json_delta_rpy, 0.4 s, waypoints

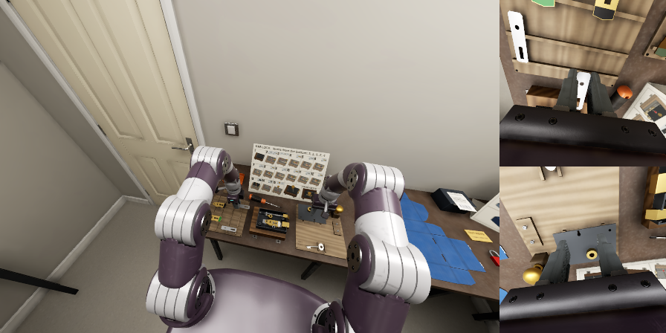R 495 -212 1022, 1 0 -100, -2 100 0, 42. L 483 189 982, 1 -7 -100, 100 2 1, 19. Base. Camera 23 18 1749, 69 15 -70, 22 -98 0

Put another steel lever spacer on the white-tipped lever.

{"right": {"position": {"x": 0.8, "y": -0.7, "z": -0.5}}, "left": {"position": {"x": -29.0, "y": -103.8, "z": 1.4}, "rotation": {"roll": -0.3, "pitch": 0.4, "yaw": -0.1}, "grip": 0.12}}
